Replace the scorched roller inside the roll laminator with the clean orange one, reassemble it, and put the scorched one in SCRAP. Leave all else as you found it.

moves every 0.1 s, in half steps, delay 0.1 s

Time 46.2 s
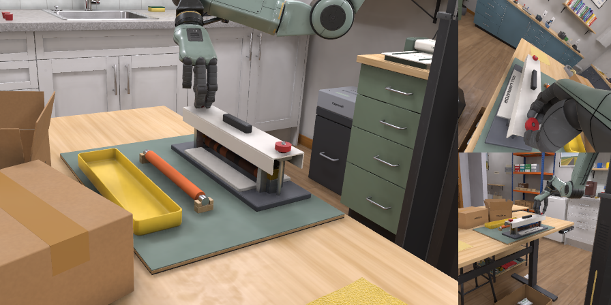C521 R486572522500600500525500403023t520534649i531575649m508577650r486552568e560525547

R500500500498576500500i500501500m500502500
R500500500498582500500t500499500i500501500
R500498500500584500500t500495500i500505500m500505500r500500501
R500500500500584502500t501494500i500508500m500505500r500498505
R500500498500578502500t501496500i500506500r500499506
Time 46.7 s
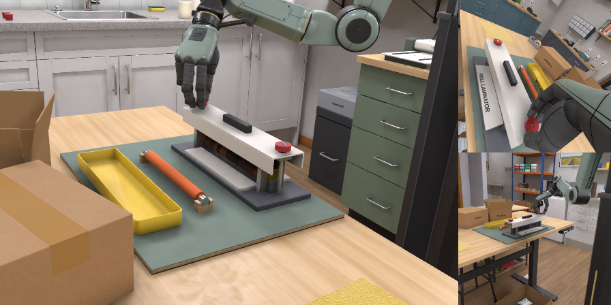C521 R486572523501600500454500411030t519530649i531579649m508581650r486552568e582533546

R502500498500574502500m500502500r500499506
R502500500502570502500r500499506
R500500500502564500500m500501500r500498505
R500500498500562500500r500498504
R500502498500560502500
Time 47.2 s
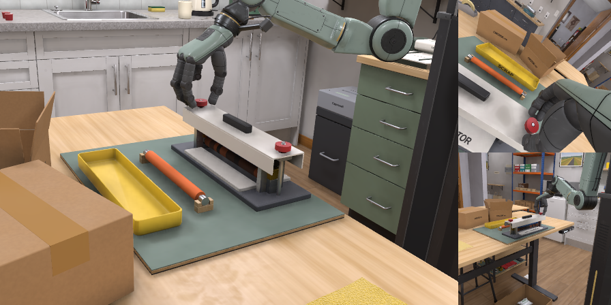C521 R486572522501600500408500460037t519528649i531584649m508584650r487549578e596535544

R500500500502560502500
R500500500500560500500
R500500498500558500500
R498500498500560500500
R498500500500562500500
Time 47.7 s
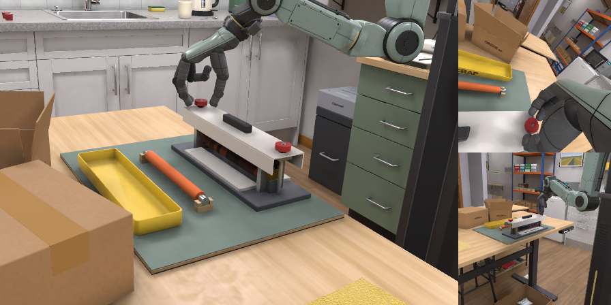C521 R487572522500600500401500517037t519528649i531584649m508584650r487548579e598535542

R500500500500564498500
R500502500500566498500
R500500498502570498500t500504500i500498500m500497500
R500500498500578498500t500505500i500497500m500495500
R498502500500582498500t500505500
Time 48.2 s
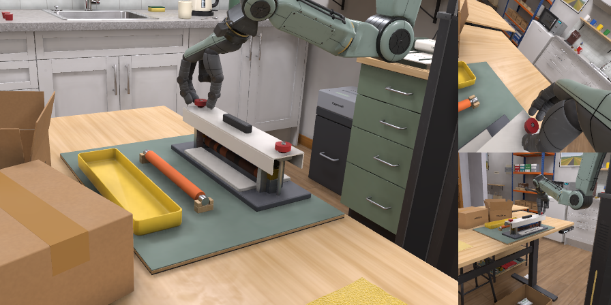C521 R487572522499600500432500573034t520530649i531583649m508583650r487548579e586533536

R498502500500582498500t500504500i500497500m500495500
R500500498500564498500t500501500i500497500m500496500
R500498500500530498500t500499500i500497500
Ri500497501m500499500
Rt501506499i499499500m500497499r500500499
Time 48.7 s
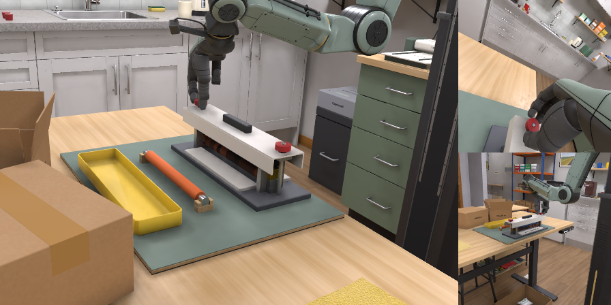C521 R486572522499600500479500598026t519532649i531578650m508577650r487548579e574529529

Rt501514497i499497499m500494498r500500497
Rt502519495i499494498m500491497r500500496
R500500500500494500500t501518495
R500500502500466500500t501518495i499494498m499491496r500500497
R500500502500434500500t501517495r500500497
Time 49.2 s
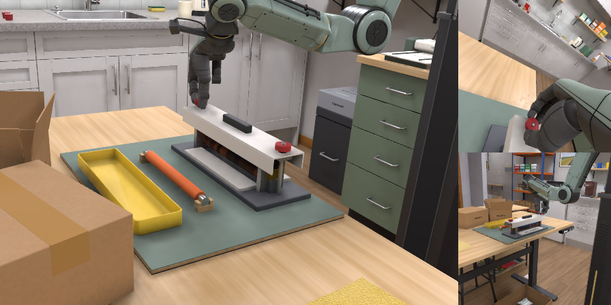C521 R486572522500600500467500595020t520536648i530575649m508576650r487548575e577531531

R500500502500418500500r500500497
R500500502500416500500i500496499r500501497
R500500502500422502500
R500500500500428502500t500517495r500501497
R500500502500434502500
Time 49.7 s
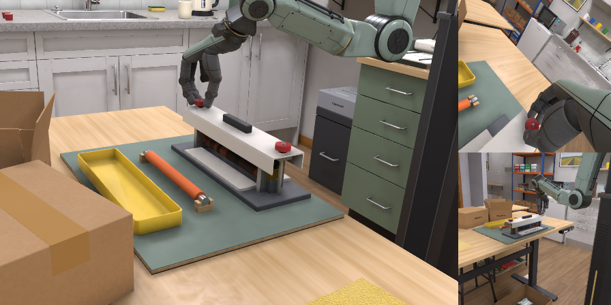C521 R487572522500600500415500553020t521536648i530575649m507575649r487549571e594535540

R498500502498436502500
R498500500498438500500t499517495i499495498r500501498
R498500500500438500500
R498500500500440502500
R500500502498442502500t499517495r500501500
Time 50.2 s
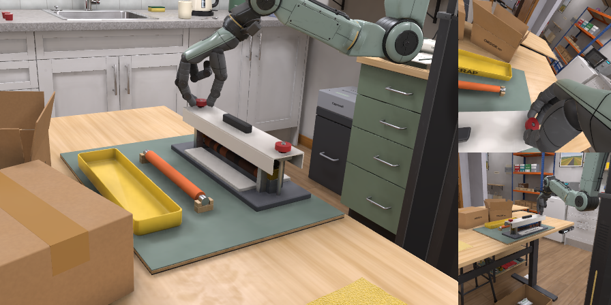C521 R487572522500600501400501495020t521536648i530575649m507575649r487550568e599535543

R498500502498440500500
R498500500500438500500
R498500500500438500500
R498500500498434500500
R498500500498430500500
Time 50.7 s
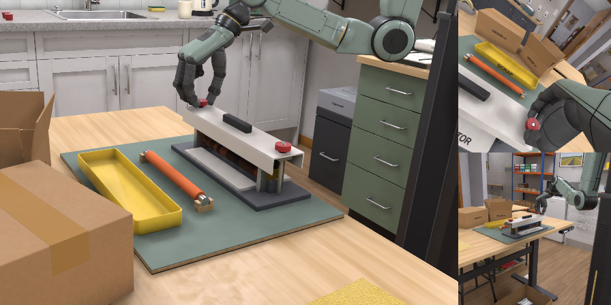C521 R487572522500600501420500440020t520536648i530575649m507575649r487551568e590535545

R498500500498424498500
R498500500500420498500
R498500500500418498500
R498500498498416498500
R498500498498416498500t498517495
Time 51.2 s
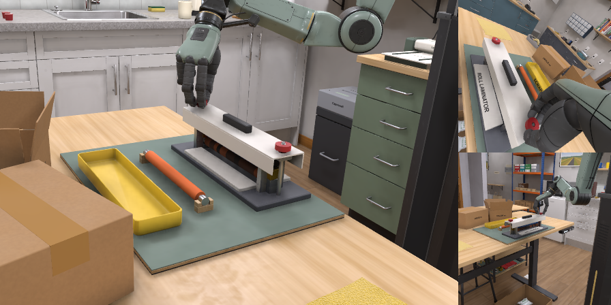C521 R487572523499600501482500402020t520536648i530575649m507575649r487551568e569529547

R498500498500422498500t498513497i500496500m500494498
R498500498500452498500t499504499i500499500m500498499
R500500498500490498500t500499500i500500499m500501500
R500500498500534498500i500501500
R500500498500568498500i500501500m500501500
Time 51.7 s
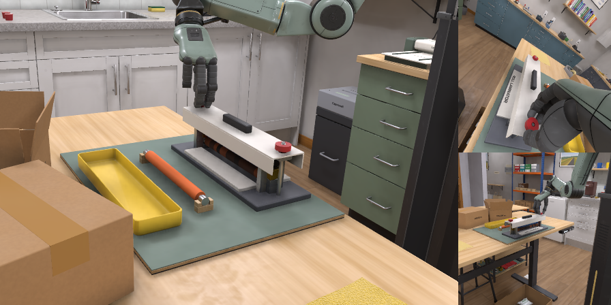C521 R486572522500600500516500401023t520534648i531576648m508577649r487551568e562526547

R502500500500580500500t500500499i500502500m500501500
R502500500500582500500t500498500i499503500m500503500
R502500498500584500500t500494500i499506500m500506500r500499503
R500500498500582500500t500494501i500506501r500498507
R500500498500578502500m500504501r500497508
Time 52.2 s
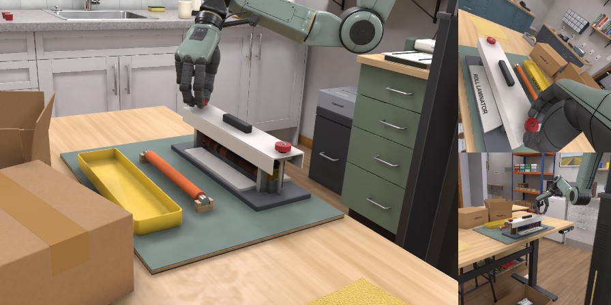C521 R487572522501600500448501415032t520530648i530582649m508581649r487551569e583533546

R500500500500572502500t500499500r500499507
R502502500500568502500m501501500r500500505
R502502500502564500500r500500503
R500500498502562500500
R498500498500560500500r500500501
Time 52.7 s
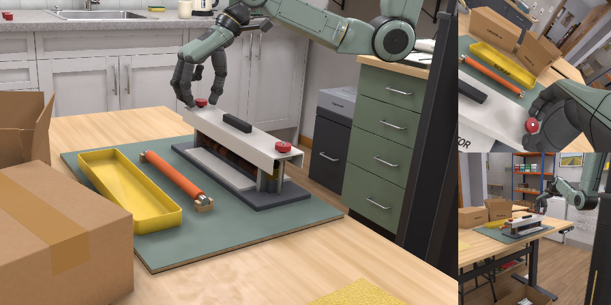C521 R487572523500600500406500466037t520528648i530584650m508584650r487549579e597535544

R500502500500558500500
R500500500502558500500
R500500498502560500500
R500500498500560500500
R500500500500562500500
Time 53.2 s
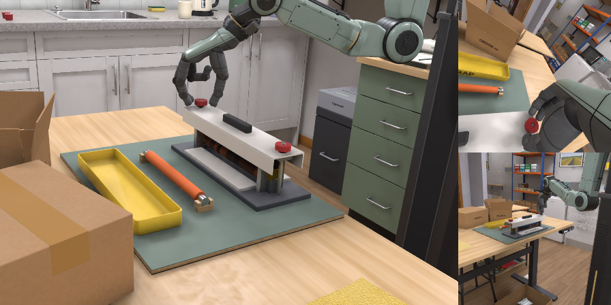C521 R487572522500600500403500522037t520528648i530584650m509584650r487549580e597535542

R500500500500566500500
R498500500500570500500t500501500i500499500m500499500
R500502500500574498500t500504500i500496500m500496500
R500500498500580498500
R498500498500582498500t499504500i500496500m500496500
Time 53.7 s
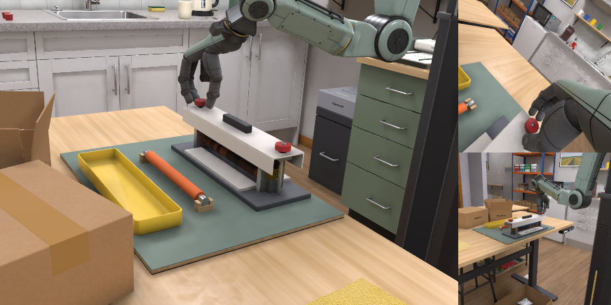C521 R487572522499600499445500583031t520531648i530581650m508581650r487549580e584533535

R498500500501576496500t499503500i500496500m500496500
R500500500501548496500t500504500i500496500m500496500
Rt501502500i500501500m499500500
R502500500t501507498i500499499m499498499r500500498
Rt501514496i499496498m499495497r500500496
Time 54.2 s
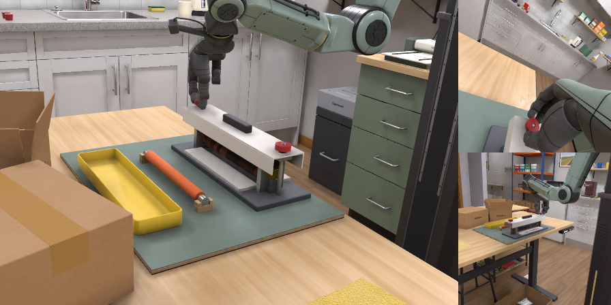C521 R486572522500600500479500598025t520534649i530578650m508578650r487549580e574529529

R500500500500500500500t501511497i500496499m500496498
Rt500511497i500497500m500496499r500500497
R500500502500482500500t501514496i500495499m500495498r500500497
R500500502500452500500m500494498r500500497
R500500502500430500500t501517495i499493498m500492497r500500497
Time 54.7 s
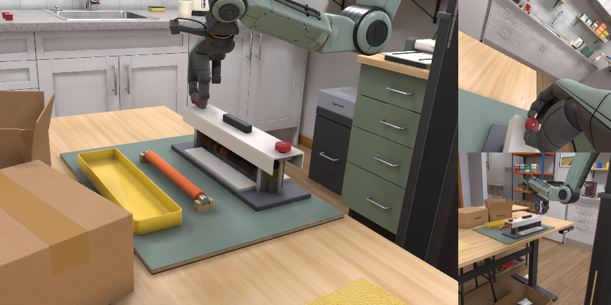C521 R487572522500600500468500595021t520536648i531575649m508576649r487549574e579531531

R500500502500424500500m500492498r500501497
R500500502500424500500i499494499r500501497
R500500502498426502500r500501497
R500500502498428502500r500501497
R500500500500432502500
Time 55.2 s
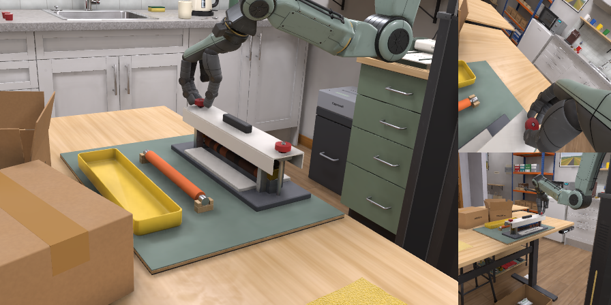C521 R487572522501600500415500552020t521536648i531575649m508576649r487550569e594535540

R500500500500436502500
R500500500500436500500
R500500500500438500500
R498500500498440502500
R498500502498440502500
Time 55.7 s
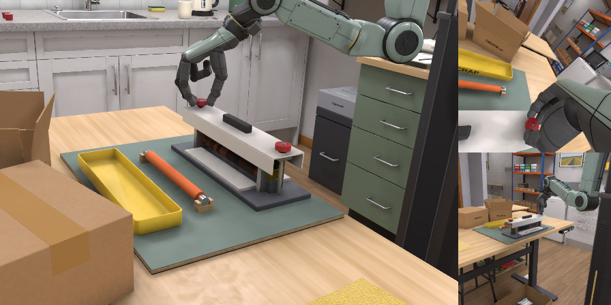C521 R487572522500600501400500493020t521536648i531575649m508576649r487551568e599535543

R498500500500440500500
R498500500500438500500t500516495m500494497r500501500
R498500500498438500500
R498500500500436498500
R498500500500430498500
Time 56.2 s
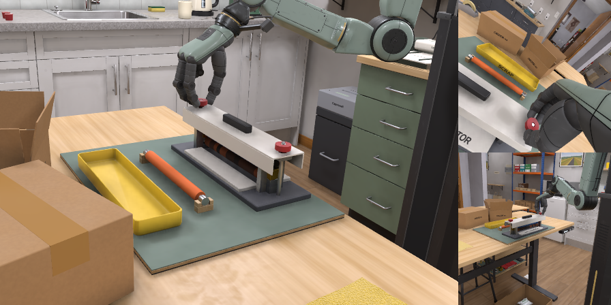C521 R487572522499600500421499439020t521536648i531575649m508576649r487551568e590534545

R498500500500444500500t500508498i499497499m500497499
R498500498500474500500t500499500i500499500m500499500
R498500498500512498500i500501500m500501500
R500500498500548498500t499500500
R502500500500566498500i500502500m500502500
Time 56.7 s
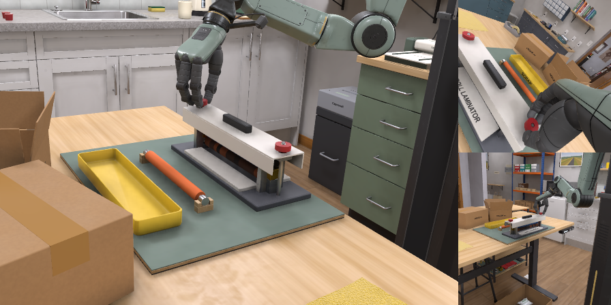C521 R486572522500600500436500423024t521533648i531575649m508576649r487552568e588534545

R502500500500568500500t500500499
R500500500500564502500t500496500i500506500m500505500
R500500500500562500500t500494500i500508500m500506500r500498505
R500500498500560500500t500494501m500505501r500497508
R500502498502560500500t500498501i500503501r500497508
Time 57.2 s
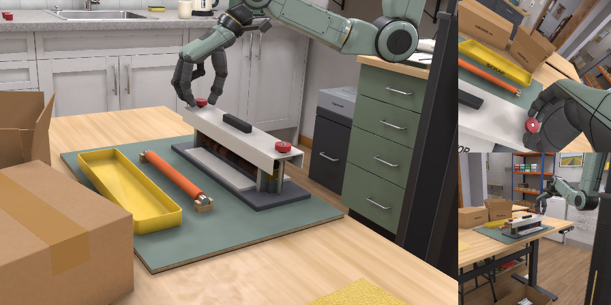C521 R487572522500600499402500481036t520528648i531584650m508583649r487549572e598535543

R500500500502560500500r500499506
R500498500500560500500t500501500i500499500r500500504
R500500500500560500500
R498502500502562500500t500502500i500498500m500499500r500500502
R498502498500566500500t499505500i500495500m500496500
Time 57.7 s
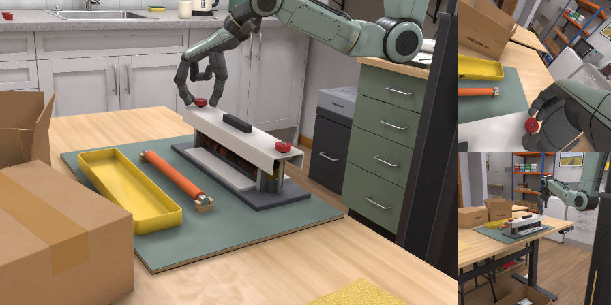C521 R487572523500600500408500539036t520528649i531584650m508584650r487548579e596535541

R500500498500572500500i500495500m500495500
R500500500500574498500t500505500i500494500m500495500
R500500500500574498500t500501500i500499500m500499500
R500500498500552498500t501506498i500497499m500498499r500500499
R500500498500522498500t501513497i499495498m500495498r500500496
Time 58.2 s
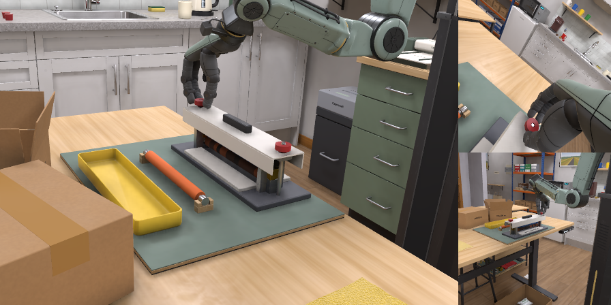C521 R487572522499600500447500585026t519533649i531578650m508579650r487548580e583532534

R500500500500504498500t502519495i499491498m500492497
Ri499492498r500500496
Rt502518495i499491498m500493498r500500497
R500500502500474498500t502517495r500500497
R500500502500440498500r500500497
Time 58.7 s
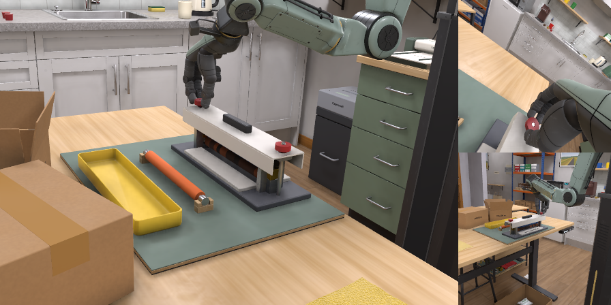C521 R487572522500600500448500586020t519536648i531576650m508576649r487548574e584533534

R500500502500426500500t502515496i499493498m500495498r500501497
R500500502500426502500t502514496i499494498m500496498r500501497
R500500500498430502500t501512497i499495499m500497499r500501497
R500500500498434502500t500511497m500498499r500501497
R498500500500438502500t500510497r500501498
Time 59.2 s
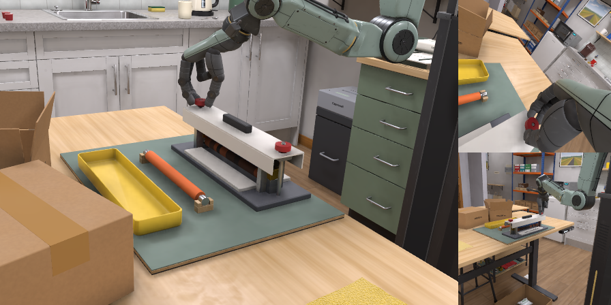C521 R487572522500600500406500535020t520536648i531576650m508575649r487550569e597535542

R498500500500440500500r500502499
R498500500500440500500t500509497i499496498
R498500500498440500500i499495498
R500498500498442500500t500512497m500497499
R500498500500442502500t501516496i499492498m500495498
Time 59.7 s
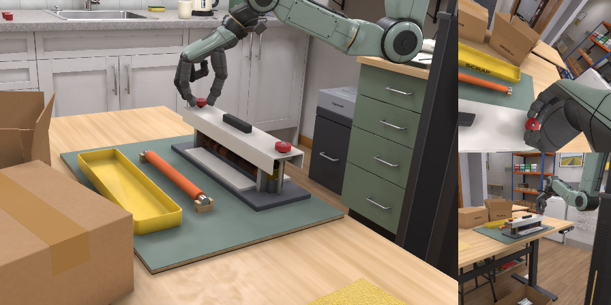C521 R487571522500600500404500472021t519536648i531576649m508576649r487552568e597535544

R500500500500440500500t502518495m500494498
R500500500500436498500i499492498
R498500500500432500500
R498500500500436500500
R498496500500454498500t502516496
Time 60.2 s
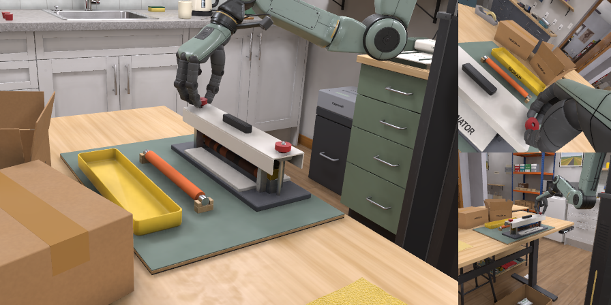C521 R487571522499600500433499426020t520536648i531575650m508575649r487552568e586534545

R498494498500470498500t501517495
R500494498498482498500
R500494500500490498500
hold
R500500498
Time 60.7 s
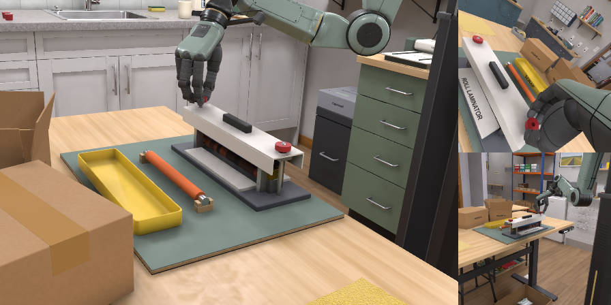C521 R486570523499600500451500413020t520536648i531576650m508575649r487552568e581532546

hold
hold
R500484498
R500468502
R492470511500504500500
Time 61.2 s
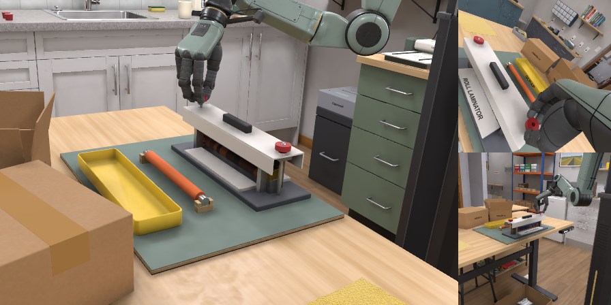C521 R486567522500600500451500413020t520537648i531576650m508575649r487552568e580532546

R483484525500508500500
R471510541500514500500
R463536554500520500500
R460556559500528500500
R460568559500534500500
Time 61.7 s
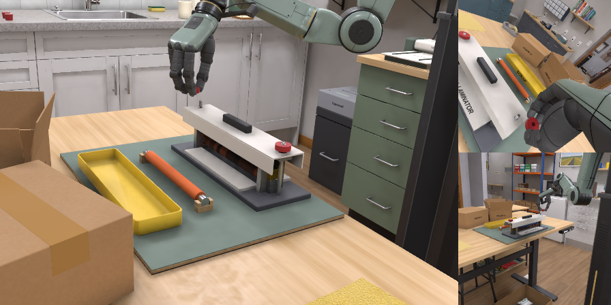C521 R479569532500600500440500420020t519537648i531576650m508575649r487552568e577531549

R462574556500536500500
R465578550502534502500
R471580543502528502500
R477576532502522502500t502517495i498491497m500493497
R486560520502514502500
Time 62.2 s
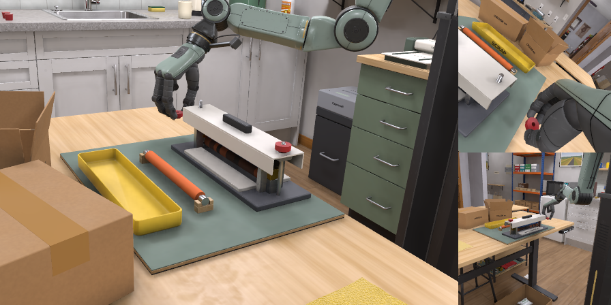C521 R470590546501600499419500441020t519537648i531576650m508575649r487552568e575531551

R496544507
R502528502
R502516500t501513496i499493498m500495498
R500508498t500504499i500498499m500498499
R500502498500502500500t500499500i500501500m500501500
